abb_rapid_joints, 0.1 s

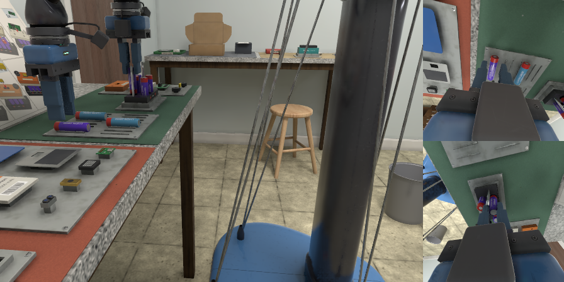R joints -34 13 78 0 -91 -57, 441 26 896, 0 0 -100, 100 1 0, 17. L joints 5 13 69 0 -82 -4, 503 252 844, 0 0 -100, 2 -100 0, 28. Torso joints 832. Base. Camera 156 806 1001, 10 -93 -35, -99 -11 0
T_ROB_R: MoveAbsJ [-33.9,12.8,78.2,-0.1,-91.2,-56.6], vmax, fine, tool0;
T_ROB_R: g_MoveTo 17.2;
T_ROB_L: MoveAbsJ [5.0,12.6,69.1,0.0,-81.7,-3.9], vmax, fine, tool0;
T_ROB_L: g_MoveTo 28.2;
Set_torso [832.1];
Set_base [0.0,0.0,0.0];

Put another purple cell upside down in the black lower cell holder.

T_ROB_R: MoveAbsJ [-33.5,12.6,77.9,0.5,-90.4,-57.0], vmax, fine, tool0;
T_ROB_R: g_MoveTo 12.4;
T_ROB_L: MoveAbsJ [4.9,12.7,68.3,0.0,-81.0,-3.8], vmax, fine, tool0;
